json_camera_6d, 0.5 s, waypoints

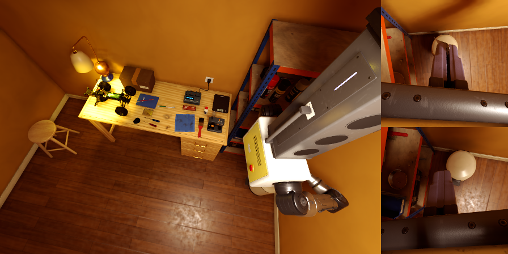R 730 229 1241, 67 24 71, 14 89 -43, 0. L 900 93 1226, 56 62 56, -42 79 -46, 2. Base. Camera 2287, 3 -44 -90
{"right": {"position": [0.730, 0.229, 1.241], "rotation": [0.730, -0.389, -0.561, 0.142, 0.890, -0.433], "gripper": 0.000}, "left": {"position": [0.900, 0.093, 1.226], "rotation": [0.719, -0.022, -0.695, -0.418, 0.785, -0.457], "gripper": 0.002}, "base": [0.000, 0.000, 0.000]}

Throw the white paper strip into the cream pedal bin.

{"right": {"position": [0.728, 0.228, 1.241], "rotation": [0.731, -0.389, -0.561, 0.142, 0.891, -0.432], "gripper": 0.000}, "left": {"position": [0.899, 0.093, 1.226], "rotation": [0.719, -0.021, -0.694, -0.418, 0.785, -0.457], "gripper": 0.004}, "base": [0.017, -0.003, 0.000]}
